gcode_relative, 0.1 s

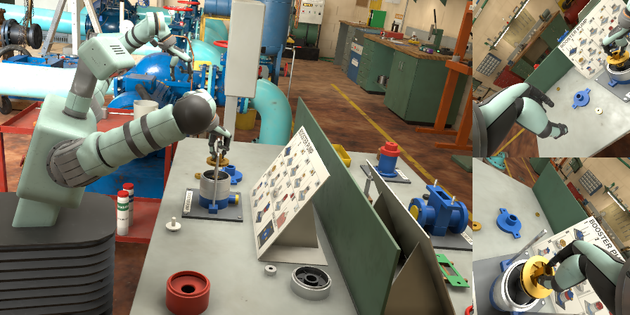R 529 -15 177, 0 -1 -100, 97 25 0, 8, tips 14 24 105, 14 52 106, 5 37 53. L 449 271 356, 0 0 -100, -98 18 0, 25, tips 13 -13 105, 13 -65 106, 5 -36 63. Base. Camera 150 -1307 690, 30 89 -36, 95 -28 10

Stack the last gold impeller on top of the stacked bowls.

T1 G91 G1 X-1.4 Y-0.7 Z-3.5 A0.7 B-0.1 C0.2 S0.0
T2 G91 G1 X0.0 Y0.0 Z0.0 A0.0 B0.0 C0.0 S25.1
